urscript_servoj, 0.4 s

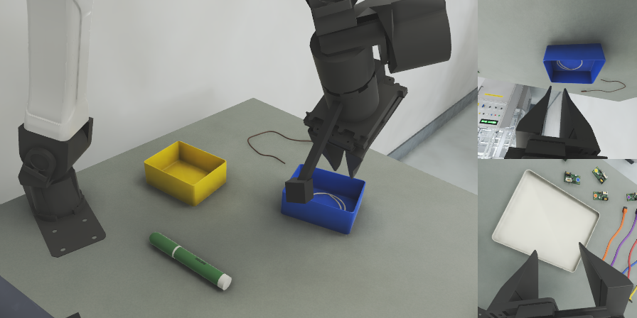R joints -16 -27 137 46 78 118, 333 -301 108, 44 10 -89, 69 -67 27, 75. L joints 44 14 98 48 118 52, 376 67 87, 54 14 -83, -23 97 1, 22. Camera 3 -224 394, 48 68 -55, 83 -56 2
servoj([-0.2764, -0.4774, 2.3968, 0.8059, 1.3583, 2.0607]) # right
rq_move(0) # right
servoj([0.7642, 0.2506, 1.7124, 0.8391, 2.0626, 0.9084]) # left
rq_move(180) # left

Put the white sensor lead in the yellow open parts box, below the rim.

servoj([0.7671, 0.2629, 1.7206, 0.8199, 2.0674, 0.9270]) # left
